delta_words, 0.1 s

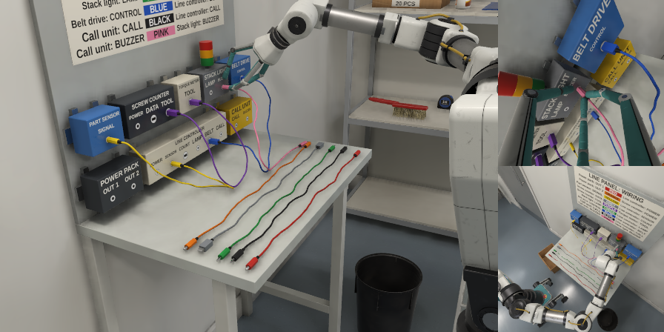R -67 370 1422, -66 64 39, 55 77 -32, 22, tips 0 -23 199, 8 13 197, -8 12 198. Base. Camera 584, -2 41 91, 100 4 0

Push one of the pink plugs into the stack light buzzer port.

R right 2 down 7 near 2 tipleft 1 open 1t500505500i508496503m493496502 B500500501
